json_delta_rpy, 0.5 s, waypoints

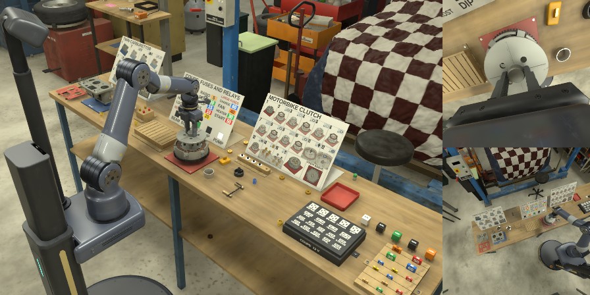R 557 84 143, -1 0 -100, 0 -100 0, 35. Base. Camera -476 -1135 1099, 59 59 -55, 71 -71 0

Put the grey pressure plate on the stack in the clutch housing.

{"arm": {"position": {"x": 0.0, "y": 5.0, "z": -6.3}, "rotation": {"roll": 0.2, "pitch": 0.3, "yaw": 0.1}, "grip": 0.00}, "base": {"forward": 0.0, "left": -0.1, "turn_left": 0.0}}
